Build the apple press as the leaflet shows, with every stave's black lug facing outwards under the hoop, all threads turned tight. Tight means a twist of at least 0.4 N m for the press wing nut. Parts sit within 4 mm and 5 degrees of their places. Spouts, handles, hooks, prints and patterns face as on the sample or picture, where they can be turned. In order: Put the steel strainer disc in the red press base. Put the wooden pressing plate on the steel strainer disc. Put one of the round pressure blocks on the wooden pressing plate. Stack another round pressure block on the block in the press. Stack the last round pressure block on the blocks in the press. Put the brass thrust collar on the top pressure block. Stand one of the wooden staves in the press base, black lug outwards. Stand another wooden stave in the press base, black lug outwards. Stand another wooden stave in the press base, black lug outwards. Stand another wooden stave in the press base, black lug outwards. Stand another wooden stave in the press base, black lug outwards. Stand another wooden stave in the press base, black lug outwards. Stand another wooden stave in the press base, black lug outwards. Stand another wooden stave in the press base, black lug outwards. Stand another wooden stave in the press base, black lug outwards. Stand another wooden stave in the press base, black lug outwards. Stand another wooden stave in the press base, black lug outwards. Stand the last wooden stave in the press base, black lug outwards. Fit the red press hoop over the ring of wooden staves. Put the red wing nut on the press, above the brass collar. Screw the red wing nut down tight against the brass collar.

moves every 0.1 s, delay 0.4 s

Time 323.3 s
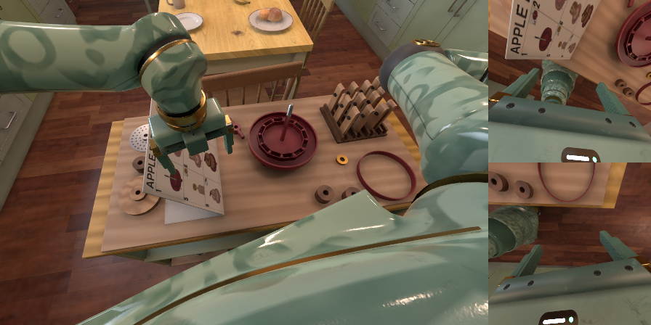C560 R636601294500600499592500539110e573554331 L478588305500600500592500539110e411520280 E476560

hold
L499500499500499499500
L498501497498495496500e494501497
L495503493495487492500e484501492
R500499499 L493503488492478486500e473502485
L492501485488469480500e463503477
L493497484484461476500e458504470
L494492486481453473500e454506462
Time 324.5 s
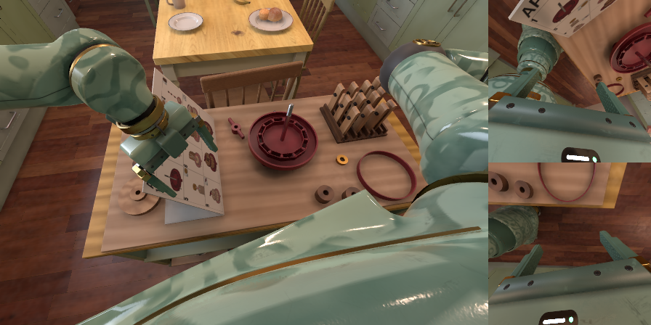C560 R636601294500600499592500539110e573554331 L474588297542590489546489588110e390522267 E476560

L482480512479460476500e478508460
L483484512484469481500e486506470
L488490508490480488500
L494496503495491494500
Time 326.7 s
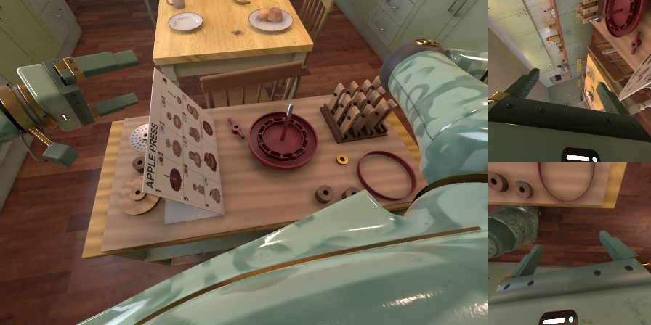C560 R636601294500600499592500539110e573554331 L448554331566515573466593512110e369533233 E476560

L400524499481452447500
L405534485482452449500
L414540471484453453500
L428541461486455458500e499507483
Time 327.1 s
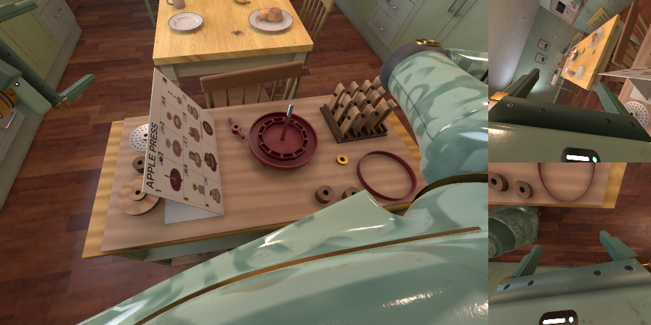C560 R636601294500600499592500539110e573554331 L410552344515514598542589481110e367539226 E476560

L441541454486457462500e500508485
L454538451487461468500e500507487
L465533451489464473500e500505488
L475527455490469478500e500503490
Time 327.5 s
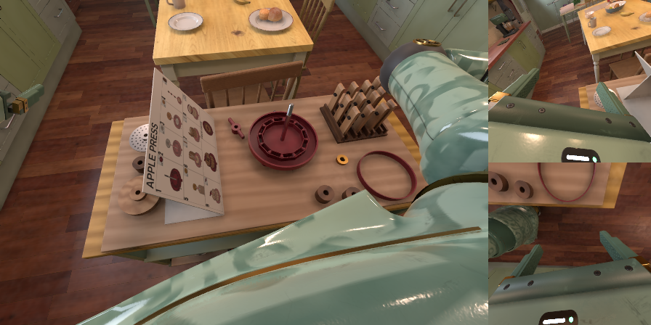C560 R636601294500600499592500539110e574554331 L377566336473539588590543508110e367542220 E476560

L483520461491475483500e500502492
L489515468493481487500e500501494
L493510477495486491500e500501495
L496505486497491495500
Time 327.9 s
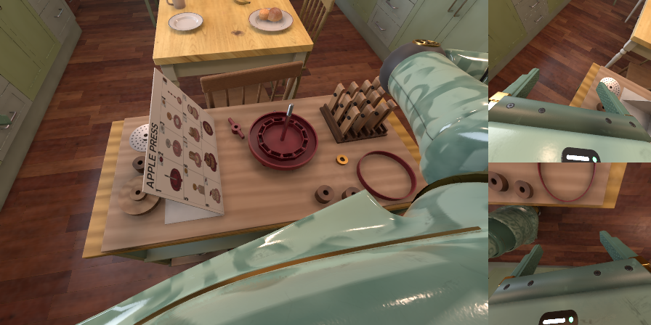C560 R636601294500600499592500539110e573554331 L357582314456572555581505558110e367545213 E476560

L498502493498496498500
hold
hold
hold
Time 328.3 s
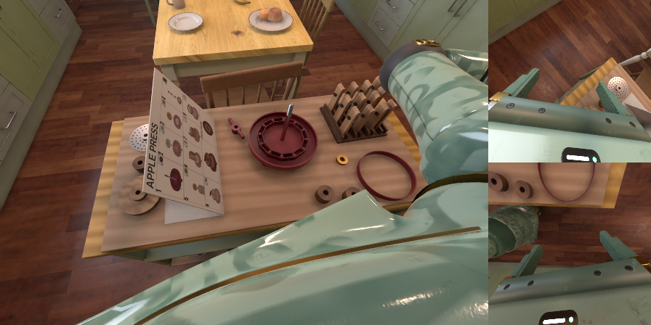C560 R636601294501600499592500539110e574554331 L354587304457581539567500574110e367545211 E476560

hold
R502499501500498499500
R507498503499495498500e500496501
R514497505498491496500e502491502
R521495508498488493500e502489502
R528492512498485491500e503487503
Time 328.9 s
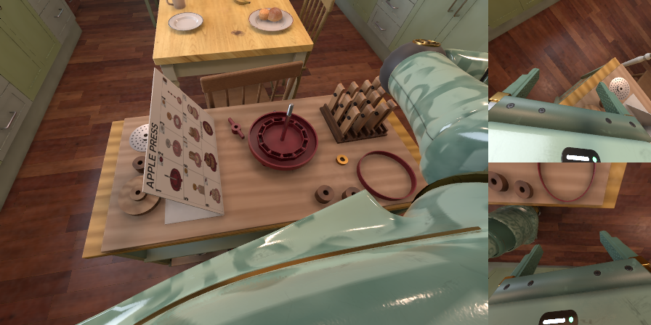C560 R636601294501600499592500539110e573554331 L354587304457582538566500575110e367545211 E476560

R535488515497482488500e504484503
R543484519496480484500e504482503
R550478525496479480500e504479502
R556471529496479477500e505477502
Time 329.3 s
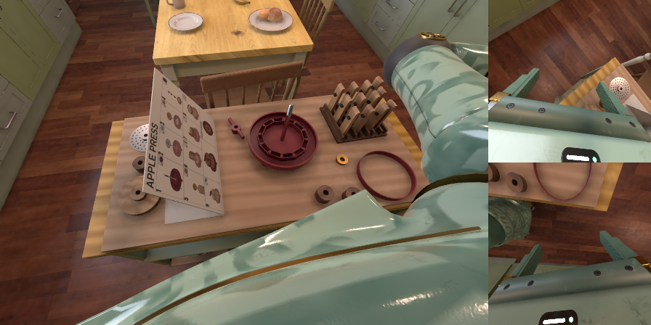C560 R643599297508600497585494552110e575550332 L354587304457582538567500575110e367545211 E476560

R560463533496480474500e506477501
R564453537496481471500e507476500
R562443538497484469500e506475499
R560434536498488467500e506476498
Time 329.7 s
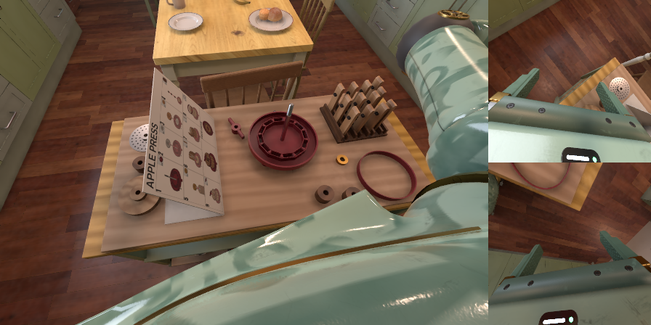C560 R659593305528596497566483573110e576543333 L354587304457582538567500575110e367545211 E476560

R555426534499491465500e506476497
R549420529500495465500e506476496
R540418523501498467500e507478495
R532419515502501469500e508480494
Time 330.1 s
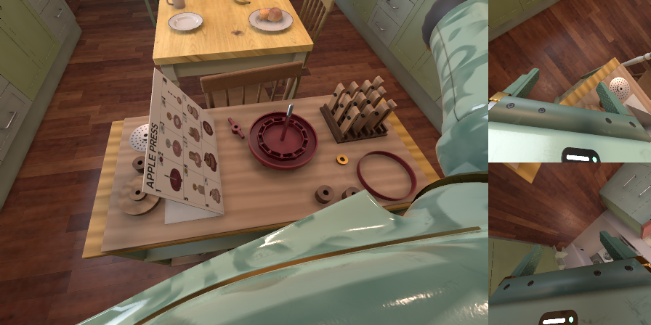C560 R688571321567574504531467589110e581530332 L354587304457582538567500575110e367545211 E476560

R525422508503504471500e508480493
R519426502503506473500e508484493
R512434498503507477500e508489494
R507443495503507480500
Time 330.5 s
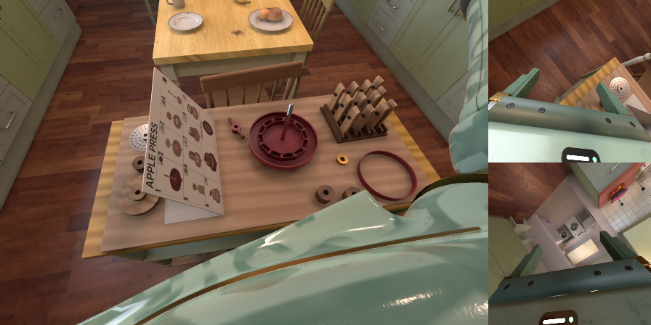C560 R706542331591540509509460591110e584521330 L354587304457582538567500575110e367545211 E476560

R504453493503507484500 L500499500
R502464492503507488500e505492495
R501473493503505491500e504498497
R500484495501503494500
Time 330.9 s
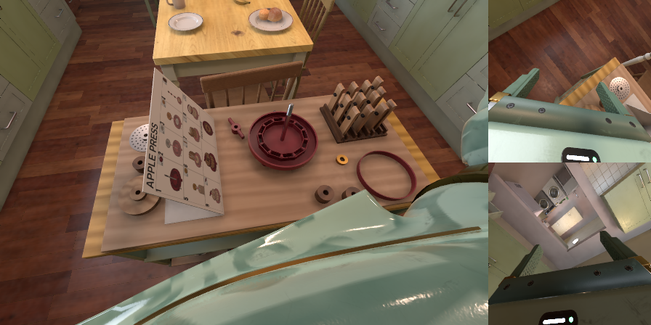C560 R715509333600501501500455589110e588512327 L354587304457582538567500575110e367545211 E476560

R500492498
R500497499500501498500
hold
hold
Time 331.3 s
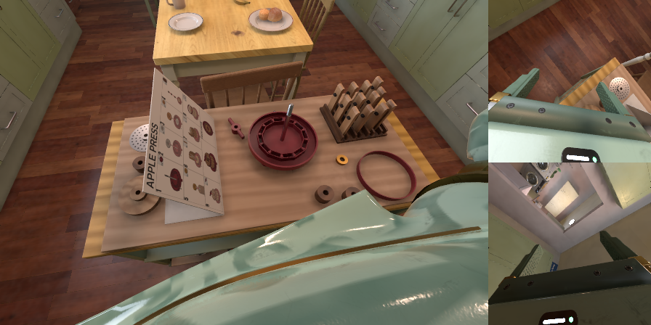C560 R716495330599485492500452588110e590510325 L354587304457582538567500575110e367545211 E476560

R500500500
R500498500
R500491501498501496500
R498477503495503489500e505503498
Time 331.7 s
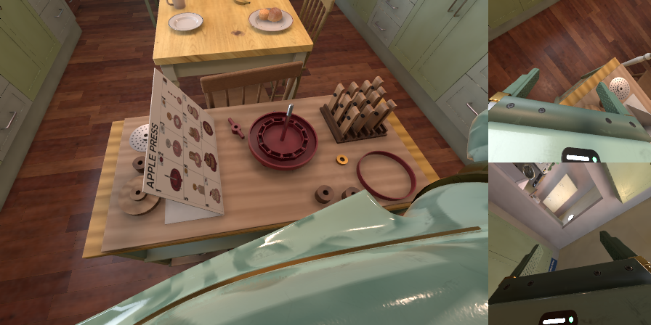C560 R716494329598482491500452588110e590510325 L354587304457582538567500575110e367545211 E476560

R494462507491505481500e508504497
R487449516488504474500e511506496
R478441527486502468500e513510495
R468443537486498465500e514512495
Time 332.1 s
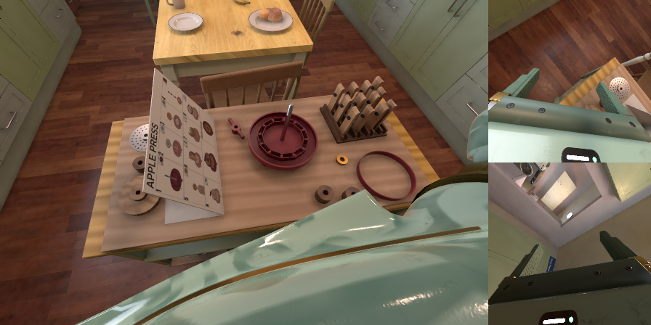C560 R715490330596475489498455590110e591511325 L354587304457582538567500575110e367545211 E476560

R461451544486494465500e514509494
R460464544487492469500e511508493
R467478534490492477500e509506495
R479488521493495486500
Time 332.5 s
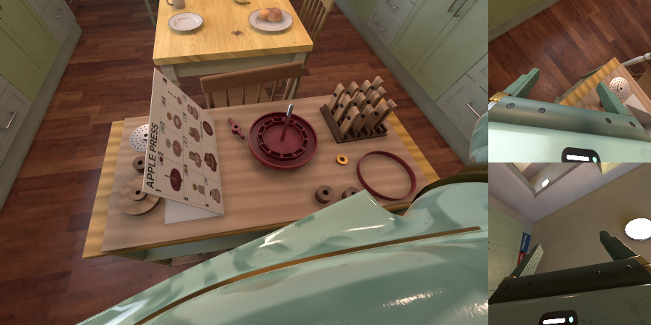C560 R707467341577436495486477596110e596514323 L354587304457582538567500575110e367545211 E476560

R491495508497498494500
hold
hold
hold
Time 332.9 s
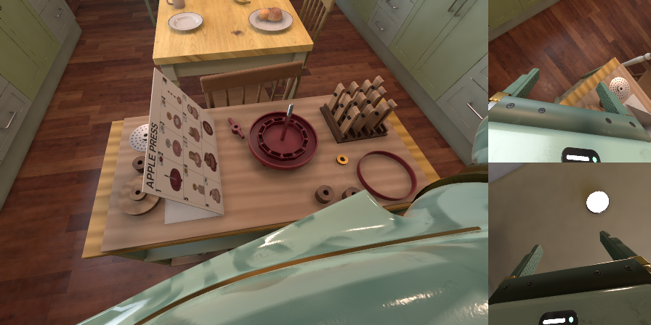C560 R694456355552416512473497596110e599516321 L354587304457582538567500575110e367545211 E476560

R500499500499500499500
R499498501498501499500
R496496503495504498500e496495501
R492492507491507496500e494491501
R489489510487509494500e494490501
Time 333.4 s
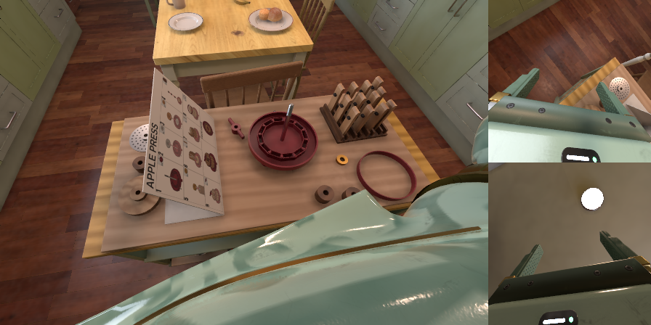C560 R693456356550414514472500596110e599516321 L354587304457582538567500575110e367545211 E476560

R487488513484510492500e494490501
R485488515481512490500e492487501
R484489518478514489500e491484501
R484491519476515488500e490482500
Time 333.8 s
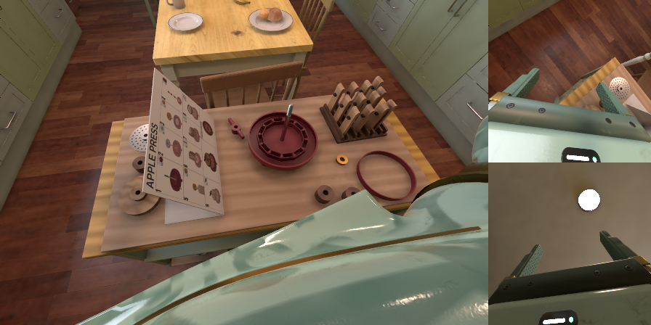C560 R690454359547414519479511597110e598513321 L354587304457582538567500575110e367545211 E476560

R484493520474515487500e490479498
R484496521472514486500e489478497
R485501521471513485500e489478495
R486506520470512485500e490477494
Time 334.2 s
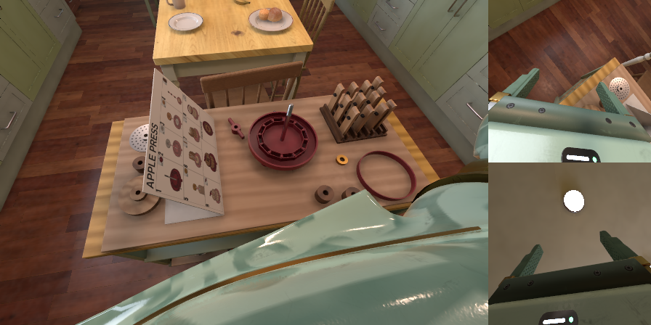C560 R684449366540416537501541591110e594507322 L354587304457582538567500575110e367545211 E476560

R487510517470511485500e489476492
R487513514470509485500e489476491
R487517510471507486500e490476490
R488520506473504487500e491478489
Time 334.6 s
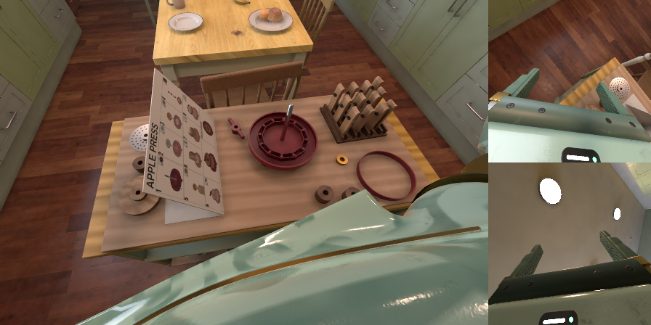C560 R678449375534429561530570565110e589498320 L354587304457582538567500575110e367545211 E476560

R489520504475502488500e493481489
R490520501477501489500e494483489
R491519499480500490500e495486490
R493516497484500492500e496489491
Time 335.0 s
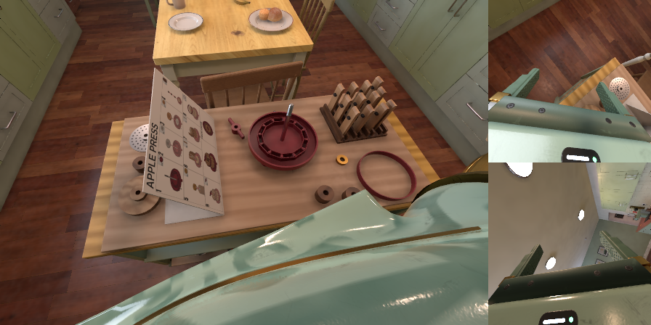C560 R673454380531450581550581531110e586490317 L354587304457582538567500575110e367545211 E476560

R494512497488499495500e497491493
R496509498492499497500e498494495
R498504499496500498500
hold
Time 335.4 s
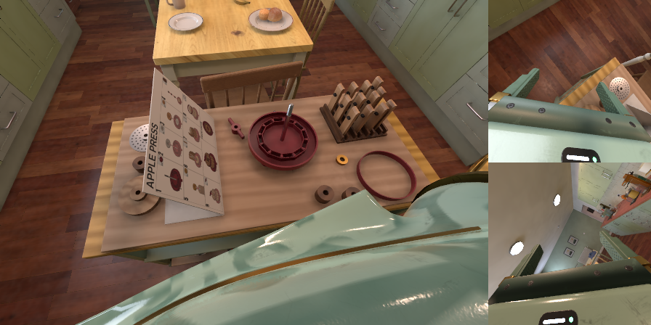C560 R668463381527475593564577502110e583483313 L354587304457582538567500575110e367545211 E476560

hold
hold
hold
hold
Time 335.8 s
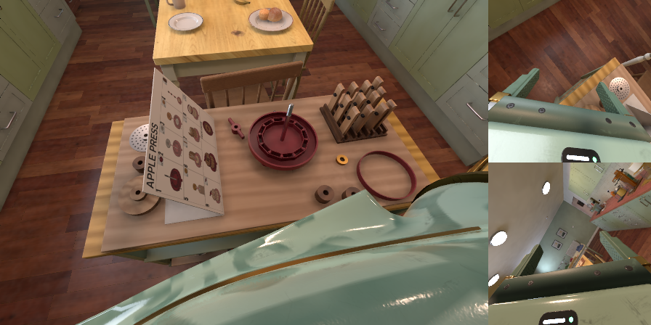C560 R666467380525486596568573493110e582480311 L354587304457582538567500575110e367545211 E476560

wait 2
R501501498499501499500
R503503497497502499500e499503504
R504505497495503498500e497507508
R505506496494504497500e496510511
R505505494493506496500e494513514
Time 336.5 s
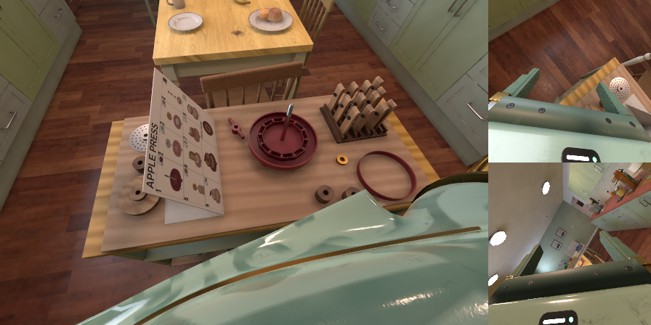C560 R666468380526486596568573492110e582480311 L354587304457582538567500575110e367545211 E476560

R504504493491507494500e493517517
R501501494491507493500e492520518
R498498495490508491500e491523519
R492495497489508489500e490527520
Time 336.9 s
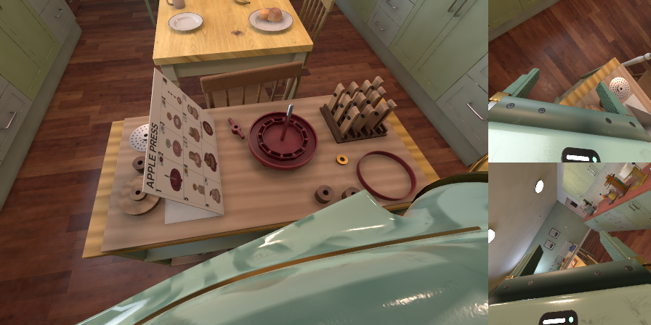C560 R668470379530492595570569484110e581482314 L354587304457582538567500575110e367545211 E476560

R485491500488508488500e490530520
R477488506488508486500e490534520
R466487513488507483500e489539520
R455490522488505481500e491543518
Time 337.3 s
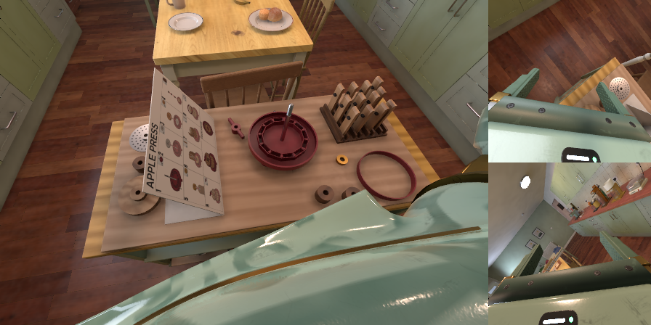C560 R667469376542503591575555464110e576493323 L354587304457582538567500575110e367545211 E476560

R442495531487502480500e492547516
R430504540486500479500e494551512
R419516546486498478500e495554508
R412535550485495478500e495556504
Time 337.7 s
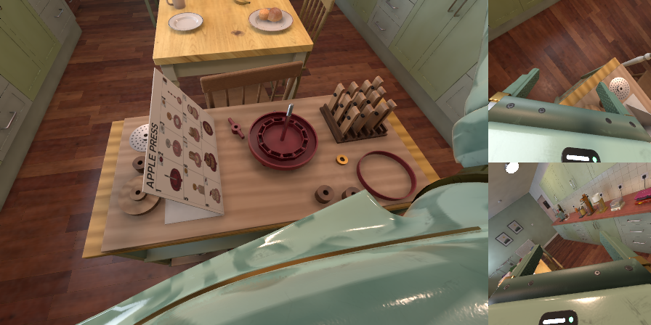C560 R653463381553508585580527447110e572509332 L354587304457582538567500575110e367545211 E476560

R403555553482493478500e496556500
R399575551481491479500e499556495
R398594543481488481500e503557489
R404600529483485485500e510549485
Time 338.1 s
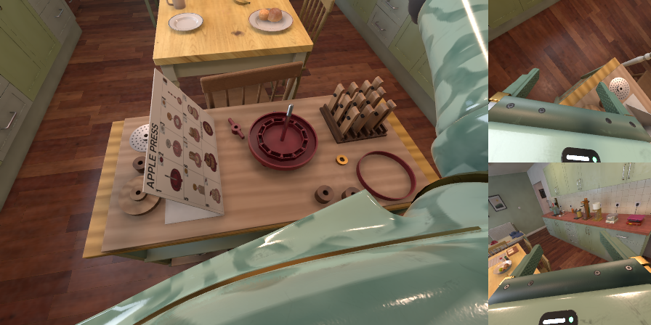C560 R620471400554509584584489447110e569533336 L354587304457582538567500575110e367545211 E476560

R413586515488482493500e520532485
R427561503494481504500e531510488
R439548494495481512500e538495490
R453548486491483516500e540487490
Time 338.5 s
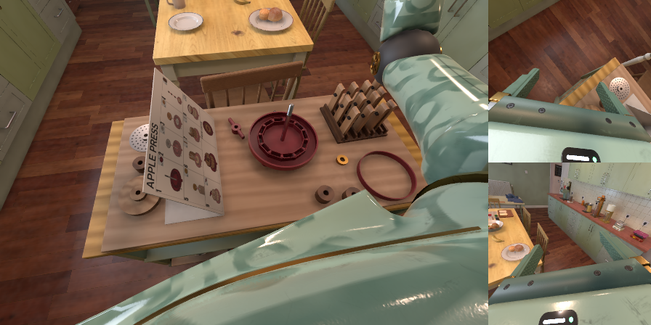C560 R577508419544518588583453468110e570556331 L354587304457582538567500575110e367545211 E476560

R466556480486487517500e538484489
R478563475482492517500e535484488
R488567470479497516500e532484488
R498564467478501514500e528485488
